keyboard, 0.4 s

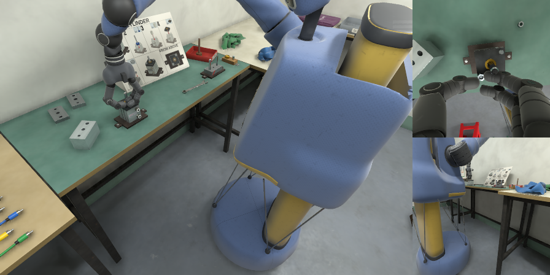R -290 524 717, 0 100 0, 75 0 67, 3, tips 0 -15 159, 15 14 161, -15 8 159. Base. Camera 1420, 3 69 72, 100 -4 0

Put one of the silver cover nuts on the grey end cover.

> f7 x3
